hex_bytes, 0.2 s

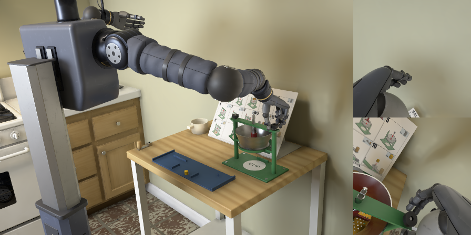R 322 483 1215, -1 100 -1, 88 1 48, 33, tips 14 23 124, 24 70 125, 6 71 126, -10 40 60, -22 41 54. L -166 82 1612, 98 19 0, 3 -16 -99, 96, tips 15 12 123, 21 -106 124, 4 -106 125, -13 -107 122, -28 -104 102. Base. Camera 693, -3 33 94, 100 8 0

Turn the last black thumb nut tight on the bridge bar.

7F78007F98027FC4B3AAB80C8018008008008008007EE7FA80080080080A7DF826800800800800800800000800800800800800800800800800800800800800800800800800800
